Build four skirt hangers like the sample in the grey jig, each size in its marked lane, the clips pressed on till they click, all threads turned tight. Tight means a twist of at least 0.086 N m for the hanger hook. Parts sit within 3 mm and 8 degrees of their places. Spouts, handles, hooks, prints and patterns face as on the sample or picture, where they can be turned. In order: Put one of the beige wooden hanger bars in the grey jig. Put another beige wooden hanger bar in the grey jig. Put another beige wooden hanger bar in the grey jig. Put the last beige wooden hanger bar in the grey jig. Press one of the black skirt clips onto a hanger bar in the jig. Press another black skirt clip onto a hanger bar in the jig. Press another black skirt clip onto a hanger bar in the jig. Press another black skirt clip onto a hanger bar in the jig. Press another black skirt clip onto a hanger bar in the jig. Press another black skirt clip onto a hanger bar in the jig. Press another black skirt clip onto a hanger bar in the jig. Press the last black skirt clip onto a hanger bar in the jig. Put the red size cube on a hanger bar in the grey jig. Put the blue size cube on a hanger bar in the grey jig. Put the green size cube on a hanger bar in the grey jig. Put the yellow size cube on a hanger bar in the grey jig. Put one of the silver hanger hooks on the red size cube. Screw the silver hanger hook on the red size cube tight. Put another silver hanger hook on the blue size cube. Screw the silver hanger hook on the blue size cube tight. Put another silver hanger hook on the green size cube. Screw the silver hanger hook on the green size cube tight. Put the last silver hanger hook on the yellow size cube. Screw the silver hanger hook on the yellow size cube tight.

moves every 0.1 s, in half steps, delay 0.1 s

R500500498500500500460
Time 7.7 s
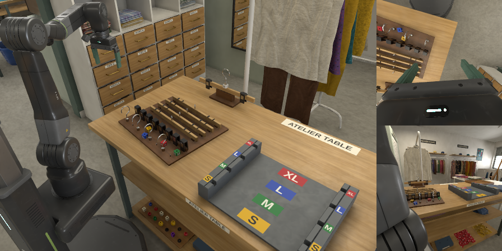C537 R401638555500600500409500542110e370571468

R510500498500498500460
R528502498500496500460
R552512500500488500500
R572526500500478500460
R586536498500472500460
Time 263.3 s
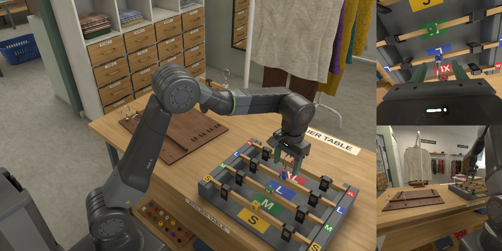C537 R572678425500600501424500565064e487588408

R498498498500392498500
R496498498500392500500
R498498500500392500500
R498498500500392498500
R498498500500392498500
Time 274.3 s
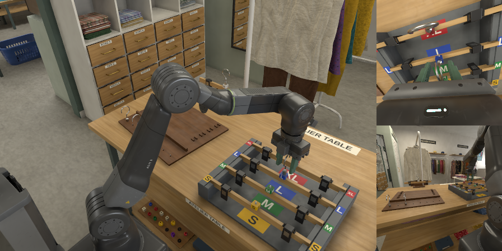C537 R572678425501600500559500419044e486588408

hold
hold
R498498500500454500500
R498498500500408500500
R498500498500394500500
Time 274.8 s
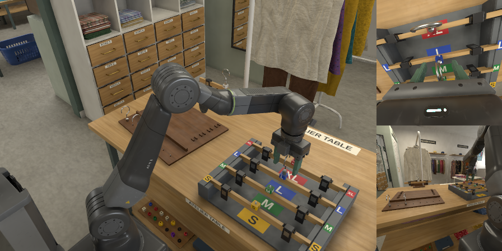C537 R572678425500600500570500429064e486588408

R498498498500392500500
R496498500500392500500
R496498500500392500500
R498498500500392500500
R498498500500392500500
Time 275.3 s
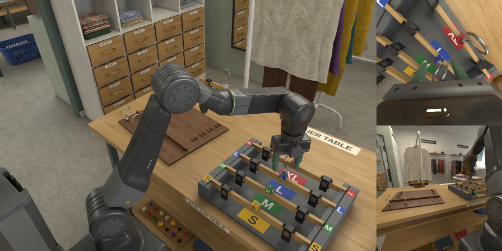C537 R572678425500600500597500524064e486588408

R498498500500392500500
R498498500500392500500
R498498500500392500500
R496498500500392500500
R496498500500392500500
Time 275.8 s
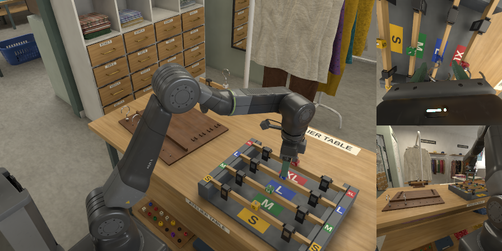C537 R572678425500600500528500596064e487588408

R498498500500392498500
R498498500500392498500
R498498500500392500500
R498498500500392500500
R498498498500392500500
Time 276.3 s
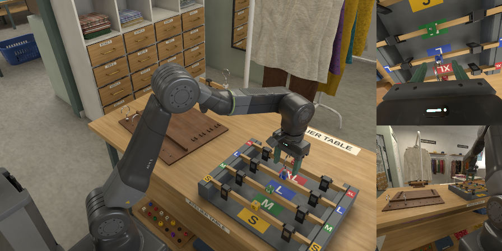C537 R572678425500600500432500573064e486588408

R496498498500392500500
R496498500500392500500
R498498500500392498500
R498498500500392498500
R496498500500392500500
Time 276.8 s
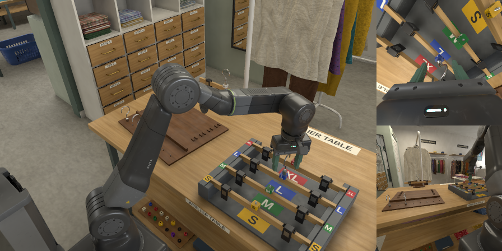C537 R572678425500600500402500478064e486588408

R498498500500392500500
R498498500500392498500
R498498498500392498460
R496498500500392500460
R498498500500400500460
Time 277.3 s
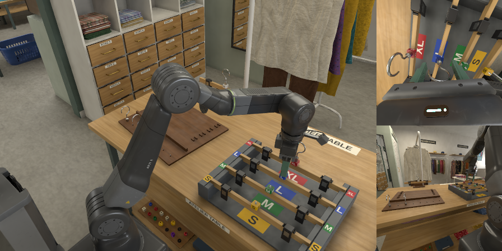C537 R572678425500600500470500405064e486588408

R498498500500438500460
R496498498500486500462
R498498500500542498500
R498498500500588498500
R496498500500606500500
